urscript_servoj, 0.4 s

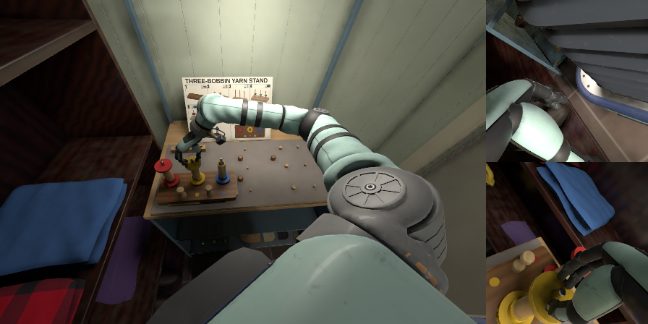R joints 56 54 -50 99 110 -72 -7, 477 -127 990, 0 0 -100, 27 96 0, 23, tips 13 22 104, 20 59 105, 5 57 104. L joints -16 14 -31 42 -37 4 38, 39 247 466, -25 13 -96, -85 44 28, 81, tips 13 10 103, 18 -89 104, 3 -90 105. Torso joints 312. Base. Head -36 48. Camera 84 -46 1436, 50 -39 -77, -58 -81 3
servoj([0.9823, 0.9358, -0.8785, 1.7298, 1.9127, -1.2559, -0.1219]) # right
rq_move(181) # right
set_thumb([0.013, 0.022, 0.104]) # right
set_index([0.020, 0.059, 0.105]) # right
set_middle([0.005, 0.057, 0.104]) # right
servoj([-0.2777, 0.2447, -0.5445, 0.7274, -0.6469, 0.0611, 0.6614]) # left
rq_move(0) # left
set_thumb([0.013, 0.010, 0.103]) # left
set_index([0.018, -0.089, 0.104]) # left
set_middle([0.003, -0.090, 0.105]) # left
set_torso([0.312])
set_base([0.000, 0.000, 0.0000])
set_head([-0.6205, 0.8365])

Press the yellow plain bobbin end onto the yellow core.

servoj([0.9620, 0.9226, -0.8837, 1.7175, 1.8912, -1.2397, -0.1411]) # right
rq_move(215) # right
set_thumb([0.014, 0.027, 0.103]) # right
set_index([0.019, 0.054, 0.104]) # right
set_middle([0.005, 0.052, 0.104]) # right
servoj([-0.2769, 0.2482, -0.5520, 0.7318, -0.6429, 0.0562, 0.6680]) # left
